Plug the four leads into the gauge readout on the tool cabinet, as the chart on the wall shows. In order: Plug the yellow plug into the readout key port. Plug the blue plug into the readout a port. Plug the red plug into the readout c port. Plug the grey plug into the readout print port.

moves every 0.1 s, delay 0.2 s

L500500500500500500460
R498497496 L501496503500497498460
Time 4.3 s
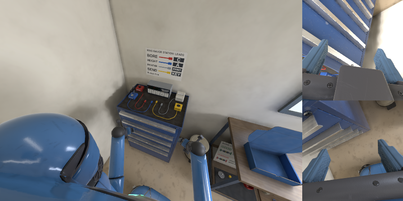C542 R561688333504589546577527442094e553657229 L451688359502587550405516475094e457656253

R496494489 L503491507501493495460
R493490480 L507485514501488491500
R490485472 L511479520501483488500
R489483468 L512478523501479485460
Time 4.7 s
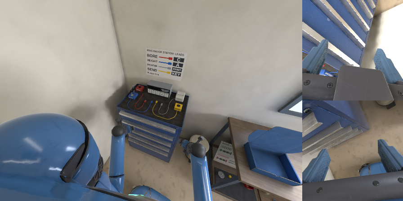C543 R559685328504589546577527442094e553657225 L453684363503586551409524465078e456657257

R489483467 L512483522501478484464
R490486472 L512488522501478483500
R493490481 L513490522501478483500
R496494489 L515491523500478483500
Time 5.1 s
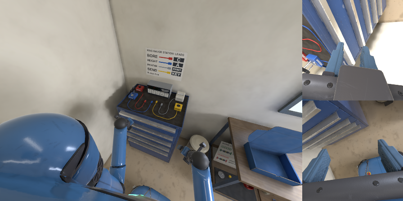C542 R555678315504588547577527443094e552657214 L458677373507584553434544439028e456657268

L516493524500478482500
L516495524499478482500
L516497521498479482500
L516498519499479482500
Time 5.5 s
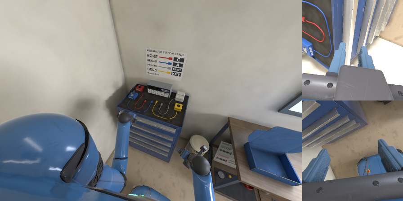C542 R554677312504589546577527442094e553657211 L465674383510582556472556422028e456657277

L516498519499479481500
L517498520498479481500
L517499520498479481500
L518500520498479482500
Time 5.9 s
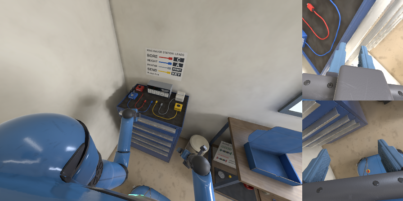C542 R554677312504589546577527442094e553657212 L473673392515580558514556418028e457656285

L518500519498479482500
L519500519498479481500
L520501519497480480500
L521501518496481480500
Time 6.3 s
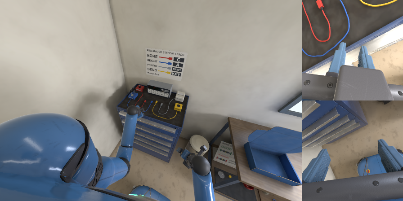C543 R554677312504589546577527442094e553657211 L481673401518578560554543428028e459654291

L521501518496481480500
L521501517496481481500
L519501516496482482500
L516501513497485485500
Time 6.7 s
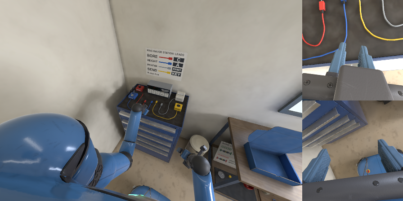C542 R554677312504589546577527442094e553657212 L490674409523575562583518447028e462652298

L511501509498489489500
L506499505499494493500
hold
L500500500
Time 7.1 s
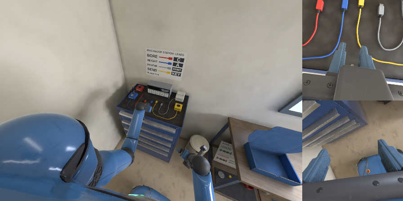C543 R554677312504589546577527442094e552657212 L496674414526573563592500462028e463651301

L500500500500500500500
hold
hold
B502500500
B507500500
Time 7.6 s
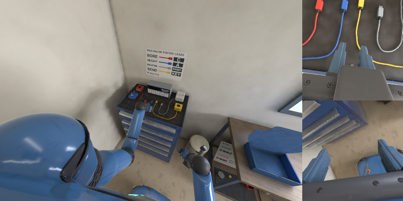C543 R554677312504589546577527442094e553657212 L496674414526573563593500462028e463651301

B514500500
B521500500
B527500500
B531500500
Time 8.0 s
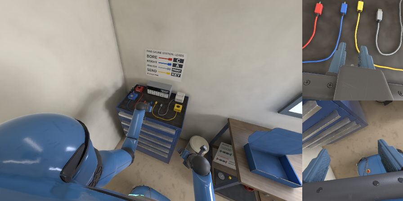C542 R554676312504588547577527443094e553657213 L496674414526573564593500462028e464651302

B533500500
B534500500
B533500500
B530500500
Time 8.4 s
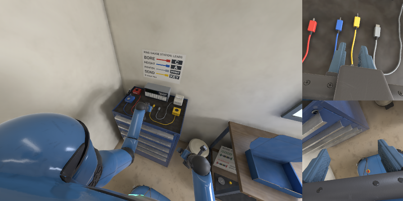C543 R554677312503589546577527442094e552657211 L496675414526573563592500462028e463651301

B527500500
B522500500
B516500500
B508500500
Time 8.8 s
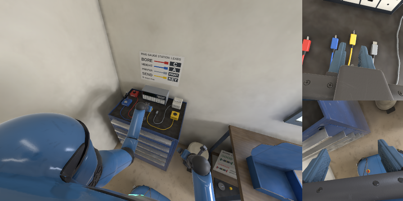C543 R554677312503589546577527442094e552657211 L496675414526573563592500462028e463651300

hold
hold
hold
hold
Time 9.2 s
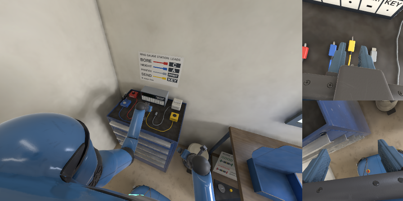C543 R554677312503589546577527442094e553657212 L496674414526573563592500462028e463651301

hold
hold
hold
hold
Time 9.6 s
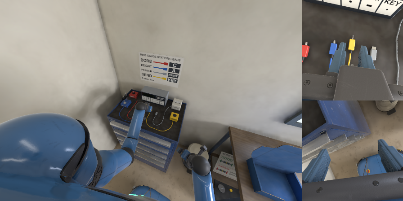C543 R554677312503589546577527442094e552657211 L496675414526573563592500462028e463651301

hold
L501506502
L504513507
L505519510
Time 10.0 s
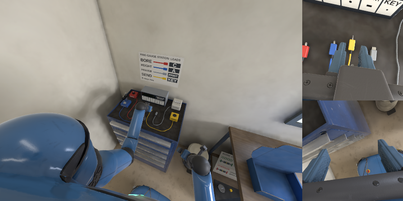C542 R554677312504589546577527442094e553657212 L496675415526573563593500462028e464651302

L505521510
L504517507
L502513504
L501511502
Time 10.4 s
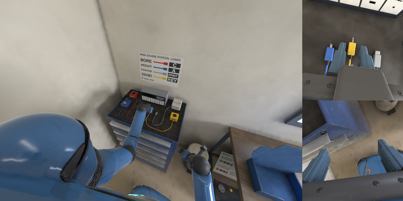C543 R554677312504589546577527442094e552657211 L498684418526573563592500462028e464649303

L501509501
L501506501
hold
hold
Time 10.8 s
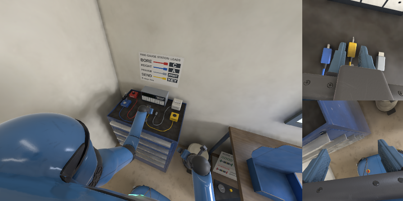C542 R554677312504589546577527442094e553657212 L499688419526573563593500462028e465649305

L499499499500500500472
L499499499
hold
hold
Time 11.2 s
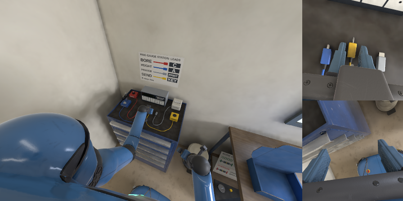C543 R554677312504589546577527442094e553657212 L499688419526573563592500462028e465649304

hold
hold
hold
hold
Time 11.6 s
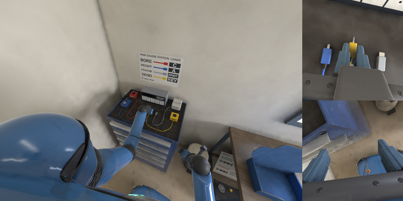C543 R554677312504589546577527442094e553657212 L499688419526573563592500462015e465649304

L502492503
L504484508
L510480514
L517482517
L526488515
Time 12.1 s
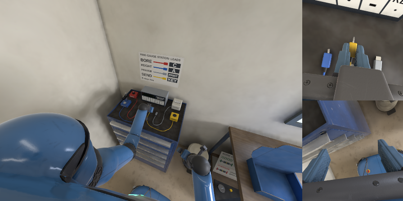C542 R554677312504589546577527442094e553657212 L501682423526573563592500462015e466647308

L534494510
L536497503
L534498497
L526500497
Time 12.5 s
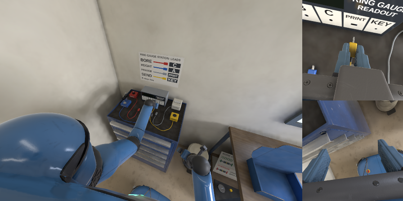C543 R554677312504589546577527442094e553657211 L514679427526573563593500462015e472642315

L517499501
L509499502
L502500501
hold
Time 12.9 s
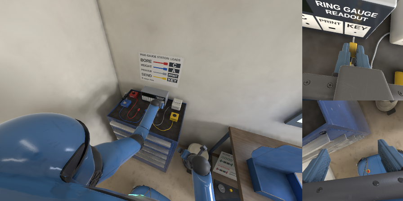C542 R554677312504589546577527442094e552657212 L523679427526573563593500462015e476640316

hold
hold
L501499502
L502500505
L502500506
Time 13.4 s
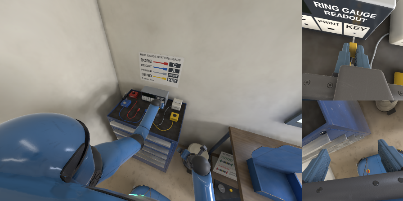C542 R554677312504589546577527442094e553657212 L523679427526573563592500462015e477640317

L502500506500501500500
L503500507
L503499509
L504499509
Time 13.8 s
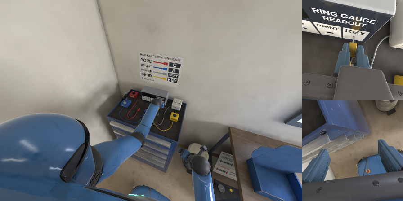C543 R554677312504589546577527442094e553657212 L524679430526573563592500461015e478638320

L504499509
L504499509
L504499509
L504500509
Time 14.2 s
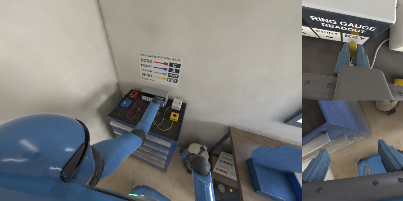C542 R554676312504588547577527443094e553657213 L525679433526574562592500461015e479635323

hold
L501499503
L501499501
L500499499
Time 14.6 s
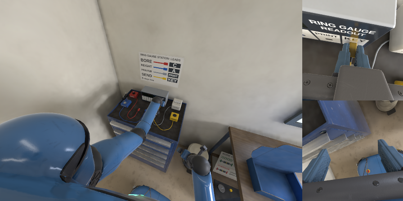C542 R554677312504589546577527442094e553657212 L525679433526574562592500461015e479635323

L500499498
hold
hold
L499499497
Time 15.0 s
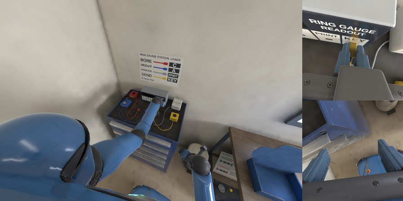C543 R554677312503589546577527442094e552657211 L525679432526573563592500461015e478636321

hold
hold
hold
L499499497499500500513
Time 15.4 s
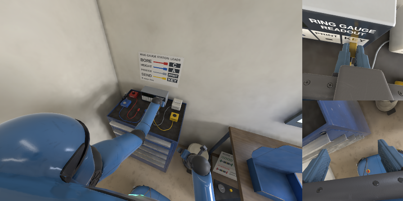C543 R554677312503589546577527442094e552657211 L525679432527573563592500461015e478636320

hold
hold
hold
hold
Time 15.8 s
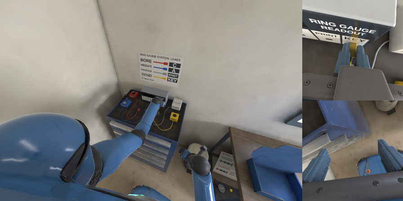C543 R554677312503589546577527442094e552657211 L525679432527573563592500461015e478636321

hold
L500498498
L498494494
L494488488
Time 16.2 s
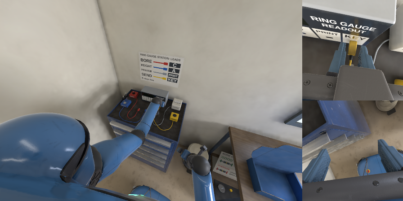C542 R554677312504589546577527442094e553657212 L525679432527573563592500461028e478637321

L485483481
L475482476
L464489479500499500500
L455497485
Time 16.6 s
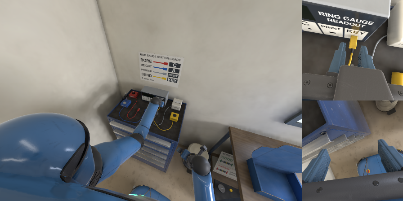C543 R554677312503589546577527442094e552657211 L520673425527573563592500461028e473643313

L452502487
L452504488
L455507489
L460510490
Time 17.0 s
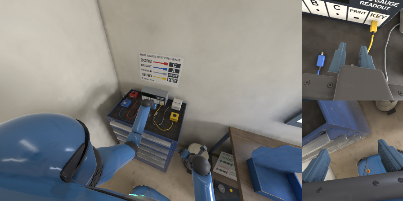C542 R554677312503589546577527442094e553657212 L500672418526573563592500462028e465649305

L471510492
L482508495
L491505498
hold
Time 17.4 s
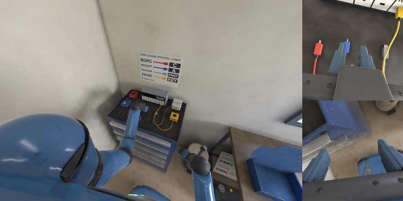C542 R554677312504589546577527442094e553657212 L484676414526573563592500462028e460651300

L500501500
hold
hold
hold
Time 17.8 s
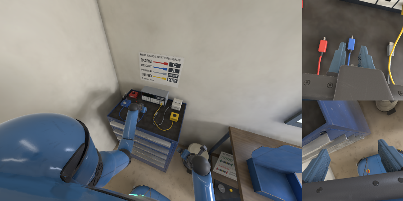C543 R554677312503589546577527442094e552657211 L483677414526573563593500462028e459652299

L502508505
L504516511
L505518512
L504517510
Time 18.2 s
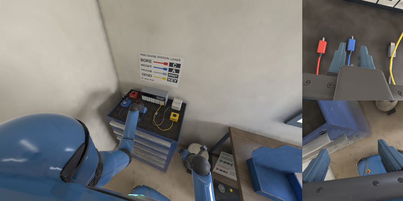C542 R554677312504589546577527442094e553657212 L484681416526573563593500462028e460651301

L503515506
L501512503
L500506501
L500501500
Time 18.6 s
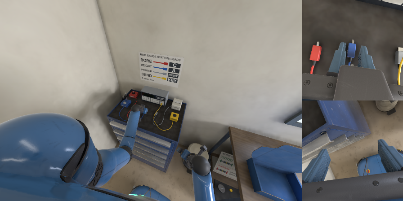C543 R554677312504589546577527442094e553657211 L486688419526573563593500462028e460650303

hold
L500500500500500500472
hold
hold
hold
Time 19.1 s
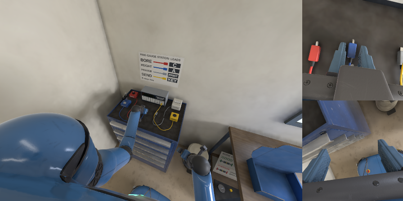C543 R554677312504589546577527442094e553657212 L486688419526573563593500462017e460650303

hold
hold
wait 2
L502492505
L504484511
